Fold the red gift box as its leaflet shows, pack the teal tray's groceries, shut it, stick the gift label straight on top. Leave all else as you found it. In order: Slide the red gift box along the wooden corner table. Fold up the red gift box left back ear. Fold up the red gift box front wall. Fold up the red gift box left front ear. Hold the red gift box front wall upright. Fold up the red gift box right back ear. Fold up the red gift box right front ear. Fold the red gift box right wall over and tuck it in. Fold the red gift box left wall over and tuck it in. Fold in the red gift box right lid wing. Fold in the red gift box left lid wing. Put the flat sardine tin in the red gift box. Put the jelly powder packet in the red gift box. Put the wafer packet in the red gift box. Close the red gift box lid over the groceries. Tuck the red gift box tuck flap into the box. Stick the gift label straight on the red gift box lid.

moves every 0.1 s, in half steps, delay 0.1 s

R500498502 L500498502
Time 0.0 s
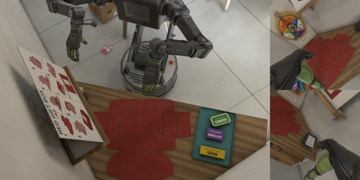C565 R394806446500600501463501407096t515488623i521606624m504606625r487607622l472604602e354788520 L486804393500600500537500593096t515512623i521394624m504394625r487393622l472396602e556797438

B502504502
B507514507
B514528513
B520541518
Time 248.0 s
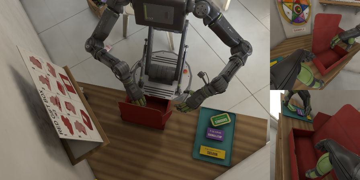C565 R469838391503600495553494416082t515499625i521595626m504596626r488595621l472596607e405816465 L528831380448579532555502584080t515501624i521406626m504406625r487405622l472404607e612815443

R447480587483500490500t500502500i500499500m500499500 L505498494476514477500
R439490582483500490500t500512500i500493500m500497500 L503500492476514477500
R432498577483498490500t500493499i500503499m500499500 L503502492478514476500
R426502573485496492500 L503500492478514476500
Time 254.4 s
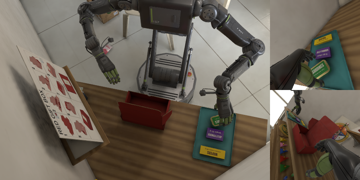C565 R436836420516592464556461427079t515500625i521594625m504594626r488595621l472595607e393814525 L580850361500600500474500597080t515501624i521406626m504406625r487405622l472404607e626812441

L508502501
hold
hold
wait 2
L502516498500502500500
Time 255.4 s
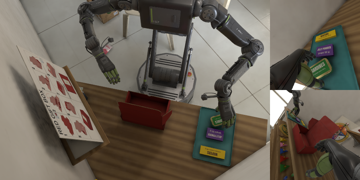C565 R436836420516592464556461427079t515500625i521594625m504594626r488595621l472595607e393814525 L581858360500600500474500596080t515501624i521406626m504406625r487405622l472404607e625815443

L502526502500500500500
L500512502
hold
L500498502
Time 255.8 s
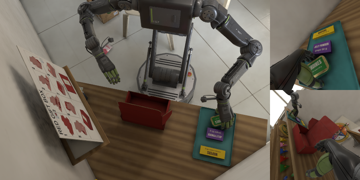C565 R436836420516592464556461427079t515500625i521594625m504594626r488595621l472595607e393814525 L581864360500600500474500597080t515501624i521406626m504406625r487405622l472404607e625816443

Lt500495500i500504500m500505500r500505500l500502501
hold
Lt500495500m500505500r500505500l500502501
Lt500495500i500504500m500505500r500505500l500504502
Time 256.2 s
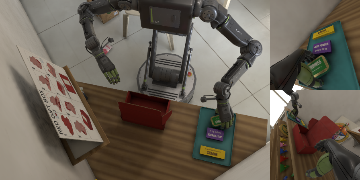C565 R436836420516592464556461427079t515500625i521594625m504594626r488595621l472595607e393814525 L581864360500600500474500597071t515496624i521410626m504410625r487410622l472406607e625817444

Lt500495500m500505500r500505500l500504502
Lt500495500i500504500m500505500r500505500l500504501
Lt500495500i500504500m500505500r500505500l500506501
Lt500495500m500505500r500505500l500504500
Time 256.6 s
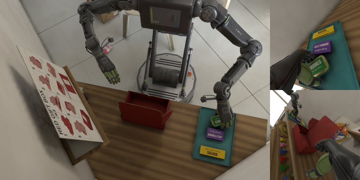C565 R436836420516592464556461427079t515500625i521594625m504594626r488595621l472595607e393814525 L581864360500600500474500597060t515491624i521414626m504416625r488416621l473414610e625817443

Lt500495500i500504500m500505500r500505500l500500499
Lt500501500i500504500m500501500r500505500
Li500504500m500499500r500499500l499497498
Li500505500r500499500l499497498
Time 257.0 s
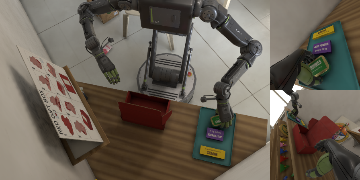C565 R436836420516592464556461427079t515500625i521594625m504594626r488595621l472595607e393814525 L581864360500600500474500597057t516490624i521419626m504418625r487420622l474417611e625817443

Li500505500l499496498
Lt499496500i500501500m500501500l499492498
Lt500491500i500502500m500503500r500501500
Lt500489500
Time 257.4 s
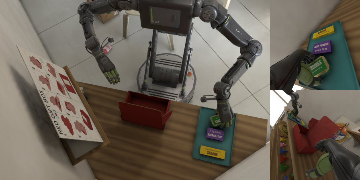C565 R436836420516592464556461427079t515500625i521594625m504594626r488595621l472595607e393814525 L581864360500600500474500596056t515490624i521420626m504419625r487418622l473412610e625817443

Li499504499m500503499
Li499505499
Li500506499
Lm500503500
Lt501492499
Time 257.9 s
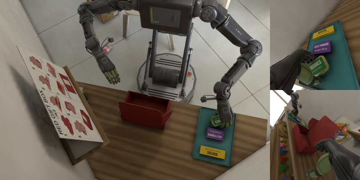C565 R436836420516592464556461427079t515500625i521594625m504594626r488595621l472595607e393814525 L581864360500600500474500597054t515489625i521420625m504419625r487419622l473410609e625816443

hold
hold
hold
L502498500
hold
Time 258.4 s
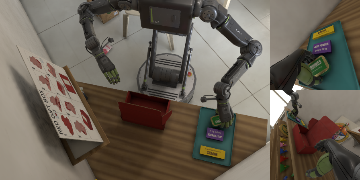C565 R436836420516592464556461427079t515500625i521594625m504594626r488595621l472595607e393814525 L581864360500600500474500597054t516489624i521420625m504419625r487419622l473410609e625817443

hold
hold
L500482502
L500464502
L500446502
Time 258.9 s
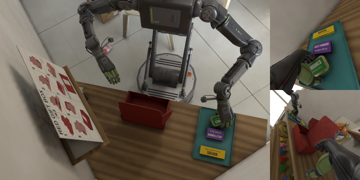C565 R436836420516592464556461427079t515500625i521594625m504594626r488595621l472595607e393814525 L581862360500600500474500597054t516489624i521420625m504419625r487419622l473410609e625815443

L498438504500502500500e509474489
L487440507500514500500
L473450511500526500500
L464462514500532500500
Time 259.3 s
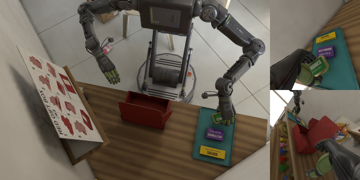C565 R436836420516592464556461427079t515500625i521594625m504594626r488595621l472595607e393814525 L579850361500600500481500598054t516489624i521420625m504419625r487419622l473410609e627810441

L462470518500536500500
L460476518500536500500
L460480518500536500500
L458484518500538500500
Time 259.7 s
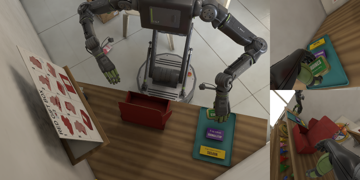C565 R436836420516592464556461427079t515500625i521594625m504594626r488595621l472595607e393814525 L571844364500600500507500600054t516489624i521420625m504419625r487419622l473410609e628808441

L460484518500538500500
L458484518500538500500
L458486518500536502500
L458488518500536502500
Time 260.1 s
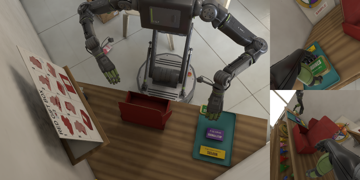C565 R436836420516592464556461427079t515500625i521594625m504594626r488595621l472595607e393814525 L562841367501600500535500594054t516489624i521420625m504419625r487419622l473410609e627808439

L458488518500538500500
L456488517500538500500
L456488517500536500500
L456488517500536500500
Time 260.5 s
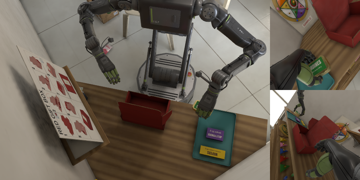C565 R436836420516592464556461427079t515500625i521594625m504594626r488595621l472595607e393814525 L552839371500600500560500580054t516489624i521420625m504419625r487419622l473410609e625809436

L452490519502538500500
L450492519502538500500
L450492519500536502500
L446492520500536502500
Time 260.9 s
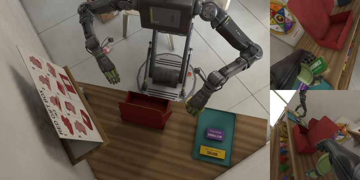C565 R436836420516592464556461427079t515500625i521594625m504594626r488595621l472595607e393814525 L542838375500600500580500560054t516489624i521420625m504419625r487419622l473410609e619811431

L441492522500536500500
L435492523500538500500
L429494523500538500500
L417496523500536500500
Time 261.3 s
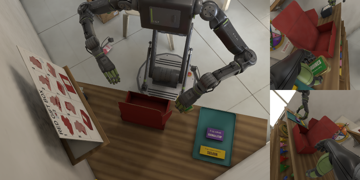C565 R436836420516592464556461427079t515500625i521594625m504594626r488595621l472595607e393814525 L528837379500600500594500535054t516489624i521420625m504419625r487419622l473410609e609813424

L407498522500536500500
L403498522500536500500
L401498522500536502500
L401498520500534502500
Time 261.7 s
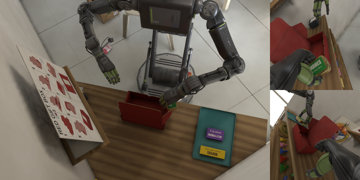C565 R436836420516592464556461427079t515500625i521594625m504594626r488595621l472595607e393814525 L508837384501600500600499508054t516489624i521420625m504419625r487419622l473410609e591815416

L400498516500532502500
L400498512500530500500
L403500508500528500500
L411502503498524502500
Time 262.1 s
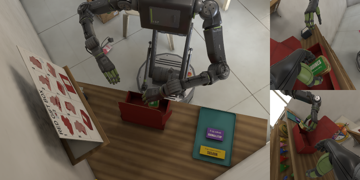C565 R436836420516592464556461427079t515500625i521594625m504594626r488595621l472595607e393814525 L485837387501600501599499484054t516489624i521420625m504419625r487419622l473410609e570813410

L428504494498518502500
L453510485500510502500
L474518477
L483536470
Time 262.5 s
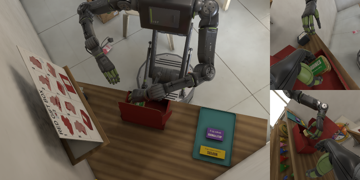C565 R435836420516592464556461427079t515500625i521594625m504594626r488595621l472595607e393814525 L471840385500600500596500472054t516489624i521420625m504419625r487419622l473410609e557811410

L485552466
L489560473
R502498502 L494558485
L500556496498500500500t499492500i499505500r500501500
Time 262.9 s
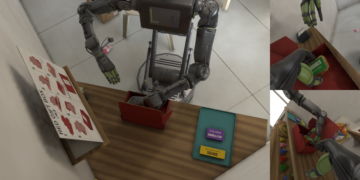C565 R436836420516592464556461427079t515500625i521594625m504594626r488595621l472595607e393814525 L468852378500600501596500473054t516489624i521420625m504419625r487419622l473410609e551813412

L504552500
L504538502
L502526502
L502512500
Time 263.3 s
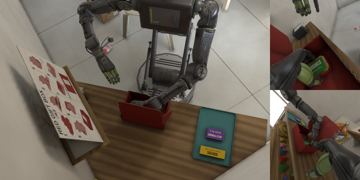C565 R436836420516592464556461427079t515500625i521594625m504594626r488595621l472595607e393814525 L468862378500600500596500473054t515489625i521420626m504419625r487419622l473410609e550816414

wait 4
L504498500
hold
hold
L506498501t500493500i500504500
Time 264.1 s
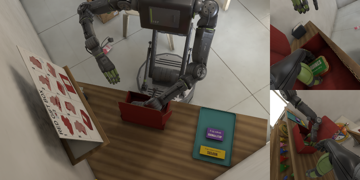C565 R436836421516592464556461427079t515500625i521594625m504594626r488595621l472595607e393814525 L468863378500600500596500473054t515489625i521420626m504419625r487419622l473410609e550816414

Lt500498500i500501500m500501500
L506496501t500501500i500499500m500499500r500499500l500499500
L504488502t500503500i500497500m500497500r500496500l500497499
L504458502t500505500i500495500m500495500r500494500l500495498
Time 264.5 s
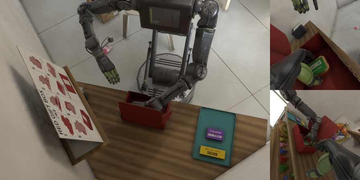C565 R436836420516592464556461427079t515500625i521594625m504594626r488595621l472595607e393814525 L468863377500600500596500473057t515491625i521418626m504418625r487418622l473409609e550816414

L502428502t500506500i500493500m500493500r500493500l500497499
L505422511t500503500m500495500l500501500e512472481
L510432521r500498500l500503501
L518436536
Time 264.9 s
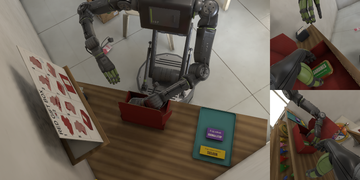C565 R436836420516592464556461427079t515500625i521594625m504594626r488595621l472595607e393814525 L469848380500600499596500473068t515495625i521412626m504412625r487411622l473409608e554812410

L527440549t500504500i500496500m500496500r500496500l499497499
L537458548500496500500
L549476535502492500500t500506500i500494500m500493500r500493500l500494498
L570486519502482500500t500505500i500495500r500495500
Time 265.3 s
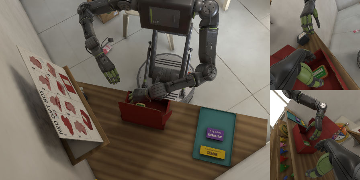C565 R436836421516592464556461427079t515500625i521594625m504594626r488595621l472595607e393814525 L477839389500600499597500476077t515499625i521407626m504407626r487407622l472405607e564813410

L590490509500470500500
L598492502500464500500
L597492496502464500500
L595494492502462500500
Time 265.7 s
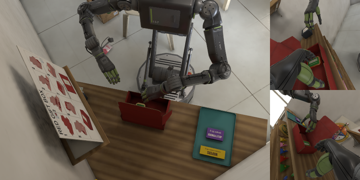C565 R436836420516592464556461427079t515500625i521594625m504594626r488595621l472595607e393814525 L497837389500600500600500500084t515503625i521404626m504404625r487404622l473404607e585817414

L594496490500462500500
L592496488500464498500
L592496486500464498500
L592498484500462500500
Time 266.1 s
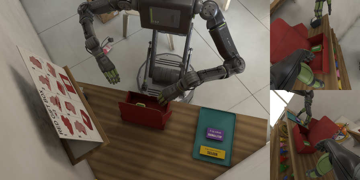C565 R436836420516592464556461427079t515500625i521594625m504594626r488595621l472595607e393814525 L517837386500600500596500529084t515503625i521404626m504404625r487404622l473404607e603816422

L593498480500462500500
L591500473500462500500
L586504467500464500500
L583510458500464498500
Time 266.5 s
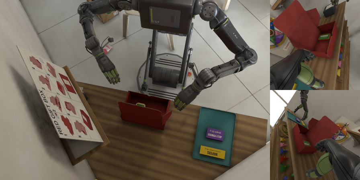C565 R436836421516592464556461427079t515500625i521594625m504594626r488595621l472595607e393814525 L536837380500600500584501555084t515503625i521404626m504404625r487404622l473404607e618812431

L579512452500462498500
L574516445500462500500
L571518441500462500500
L567520435498462500500
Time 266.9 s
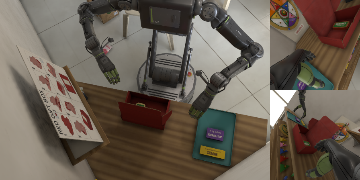C565 R436836420516592464556461427079t515500625i521594625m504594626r488595621l472595607e393814525 L552841367500600500565500576084t515503625i521404626m504404625r487404622l473404607e623810435

L564524430498464500500
L560526426500464500500
L556526423500462500500
L553528419498462500500
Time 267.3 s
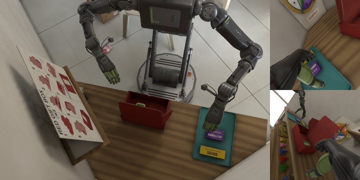C565 R436836420516592464556461427079t515500625i521594625m504594626r488595621l472595607e393814525 L566847351499600501541499591084t515503625i521404626m504404625r487404622l473404607e620812433

L546526424498466498500
L529516455498480498500
L510504485498492500500
hold
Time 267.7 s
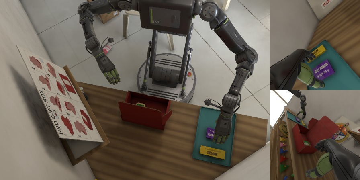C565 R436836420516592464556461427079t515500625i521594625m504594626r488595621l472595607e393814525 L572851340500600500525500597084t515503625i521404626m504404625r487404622l473404607e616813430

L498496504
L498502504
L500530502e500504502
L500558502
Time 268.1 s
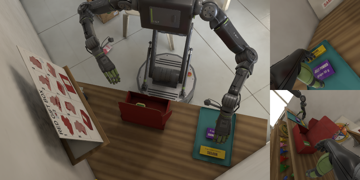C565 R436836420516592464556461427079t515500625i521594625m504594626r488595621l472595607e393814525 L572854340500600500525500597084t515503625i521404626m504404625r487404622l473404607e616814430

L502558502
L500540502
L500518502
L500504502
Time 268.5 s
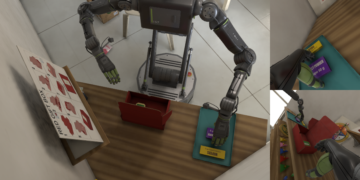C565 R436836420516592464556461427079t515500625i521594625m504594626r488595621l472595607e393814525 L572864340500600500525500597084t515503625i521404626m504404625r487404622l473404607e615817431

hold
Lt500497500i500503500m500505500r500504500l500505502
hold
Lt500497500i500503500r500505500l499505502
Lt500497500i500503500m500505500r500505500l499505501
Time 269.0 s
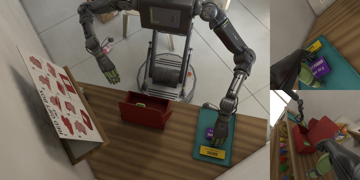C565 R436836420516592464556461427079t515500625i521594625m504594626r488595621l472595607e393814525 L572864340500600500525500597078t515500625i521406626m504408625r487407622l473409609e614817431

Lt500497500i500503500m500505500r500505500l500504500
Li500503500m500505500r500505500l500503500
Lt500497500i500503500m500505500r500505500l499499499
Li500503500m500505500r500505500l499497498
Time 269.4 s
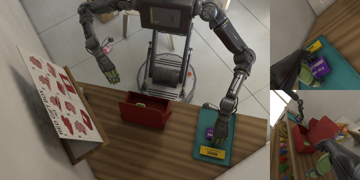C565 R436836420516592464556461427079t515500625i521594625m504594626r488595621l472595607e393814525 L572863340500600500525500597070t515497625i521410626m504414625r487413622l474417611e614817431

Lt500498500i500503500m500505500r500505500l499497498
Lt500497500i500503500m500505500r500505500l499495498
Li500503500m500505500r500505500l499492498
Lt500497500i500503500m500505500r500505500
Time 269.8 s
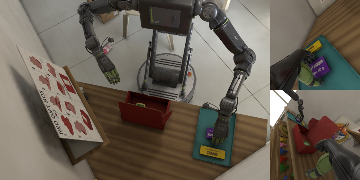C565 R436836420516592464556461427079t515500625i521594625m504594626r488595621l472595607e393814525 L572863340500600500525500597062t515494625i521413626m504420626r487419622l473417611e614817431

Lt500497500i500504500m500505500r500505500
Lt500502500m500501500r500505500
Li500504500r500502500
Li500504500r500499500
